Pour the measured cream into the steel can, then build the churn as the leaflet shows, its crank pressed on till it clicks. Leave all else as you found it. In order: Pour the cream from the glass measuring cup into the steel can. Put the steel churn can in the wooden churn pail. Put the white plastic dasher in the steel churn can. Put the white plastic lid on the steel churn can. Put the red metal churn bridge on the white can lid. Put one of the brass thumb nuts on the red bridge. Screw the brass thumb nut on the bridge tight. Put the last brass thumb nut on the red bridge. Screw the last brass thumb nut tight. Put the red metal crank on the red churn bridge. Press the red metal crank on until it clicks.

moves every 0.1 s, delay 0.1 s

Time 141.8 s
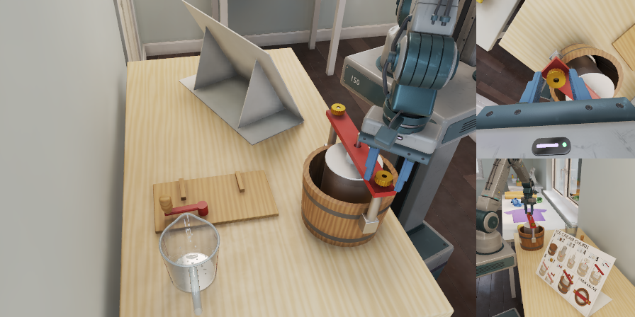C541 R562626377500600500406500534042e582515447

R500499500500444500500
R500500500500443500500
R499500500500443500500
R500500501501444500500
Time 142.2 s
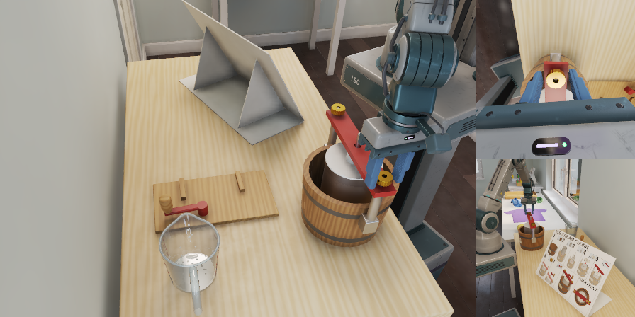C541 R562625377500600500407500462042e577516449

R500500500500444500500
R500500500500444500500
R500500500500444500500
R500500500500444501500
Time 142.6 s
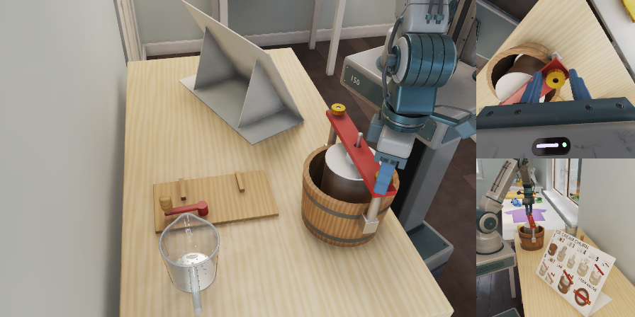C541 R562625377500600500475500403042e568519452

R500500500500443501500
R500500500500443500500
R499500500500448500500
R499500501500467500500
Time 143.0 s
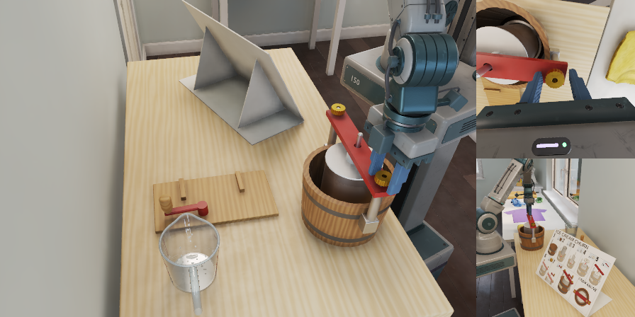C541 R562625377500600500553500415042e561522454

hold
hold
hold
R500500500500500500460
